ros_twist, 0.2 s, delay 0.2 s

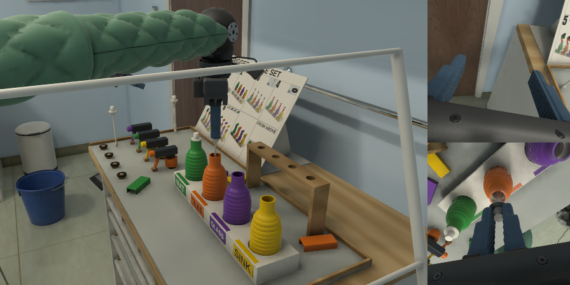R 849 -194 206, 0 -1 -100, -11 -99 1, 11. L 650 503 151, 91 11 -41, 12 -99 0, 78. Base. Camera 751 -969 498, 11 92 -38, 99 -12 0

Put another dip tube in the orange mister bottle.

right_twist: {linear: {x: 0.000, y: -0.003, z: -0.047}, angular: {x: 0.00, y: 0.00, z: 0.00}}
right_gripper: {position: 0.000}
left_twist: {linear: {x: 0.000, y: 0.000, z: 0.000}, angular: {x: 0.00, y: 0.00, z: 0.00}}
left_gripper: {position: 0.078}
cmd_vel: {linear: {x: 0.000, y: 0.000}, angular: {z: 0.00}}
